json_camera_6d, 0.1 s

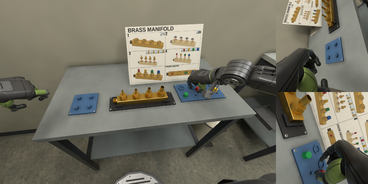R 282 -16 568, 27 49 83, -60 -58 54, 15, tips 15 26 124, 15 67 126, 6 44 74, -10 40 66, -21 39 60. L -368 39 405, -23 41 88, -80 44 -41, 22, tips 17 -21 106, 17 -73 107, 6 -43 74, -10 -40 66, -21 -39 60. Base. Head -7 47. Camera 1346, 0 -68 -74
{"right": {"position": [0.282, -0.016, 0.568], "rotation": [-0.749, 0.649, -0.134, -0.603, -0.585, 0.542], "gripper": 0.015, "thumb": [0.015, 0.026, 0.124], "index": [0.015, 0.067, 0.126], "middle": [0.006, 0.044, 0.074], "ring": [-0.010, 0.040, 0.066], "little": [-0.021, 0.039, 0.060]}, "left": {"position": [-0.368, 0.039, 0.405], "rotation": [0.560, 0.797, -0.225, -0.796, 0.442, -0.415], "gripper": 0.022, "thumb": [0.017, -0.021, 0.106], "index": [0.017, -0.073, 0.107], "middle": [0.006, -0.043, 0.074], "ring": [-0.010, -0.040, 0.066], "little": [-0.021, -0.039, 0.060]}, "base": [0.000, 0.000, 0.000], "head": [-0.122, 0.826]}

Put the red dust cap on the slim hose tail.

{"right": {"position": [0.282, -0.018, 0.567], "rotation": [-0.749, 0.649, -0.134, -0.603, -0.585, 0.543], "gripper": 0.015, "thumb": [0.015, 0.026, 0.124], "index": [0.015, 0.067, 0.126], "middle": [0.006, 0.044, 0.074], "ring": [-0.010, 0.041, 0.065], "little": [-0.021, 0.039, 0.060]}, "left": {"position": [-0.368, 0.039, 0.405], "rotation": [0.560, 0.797, -0.226, -0.796, 0.442, -0.414], "gripper": 0.022, "thumb": [0.017, -0.021, 0.106], "index": [0.017, -0.073, 0.107], "middle": [0.006, -0.043, 0.074], "ring": [-0.010, -0.040, 0.066], "little": [-0.021, -0.039, 0.060]}, "base": [0.000, 0.000, 0.000], "head": [-0.123, 0.825]}
